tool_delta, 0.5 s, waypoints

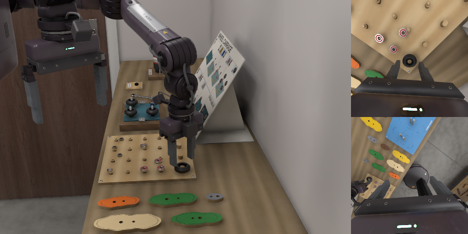R -187 259 660, 0 100 0, -77 0 -64, 110. L 6 531 963, 0 100 0, 78 0 62, 50. Base. Camera 571, -1 39 92, 100 2 0

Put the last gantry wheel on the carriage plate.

R500500500 L500501527 B500500500
